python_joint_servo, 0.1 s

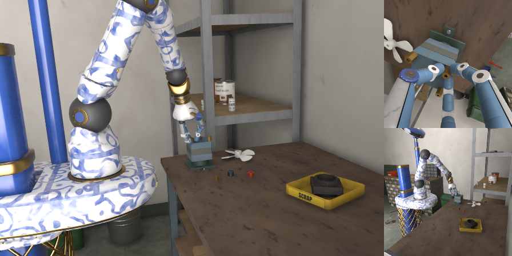R joints 30 26 69 132 -48 29 -93, 389 214 117, 21 20 -96, -96 23 -16, 11, tips 0 -15 147, 11 5 148, -11 7 148. Torso joints 513. Base. Camera 117 -959 420, 22 95 -21, 97 -24 -5
arm.servo_j([0.519, 0.449, 1.206, 2.310, -0.839, 0.504, -1.617])
arm.gripper.move(0.011)
arm.move_thumb(0.000, -0.015, 0.147)
arm.move_index(0.011, 0.005, 0.148)
arm.move_middle(-0.011, 0.007, 0.148)
torso.move(0.513)
base.move(0.000, 0.000, 0.000)

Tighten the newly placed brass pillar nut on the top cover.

arm.servo_j([0.427, 0.373, 1.083, 2.308, -0.684, 0.448, -1.224])
arm.gripper.move(0.000)
arm.move_thumb(0.000, -0.005, 0.142)
arm.move_index(0.000, 0.000, 0.140)
arm.move_middle(0.000, 0.000, 0.140)
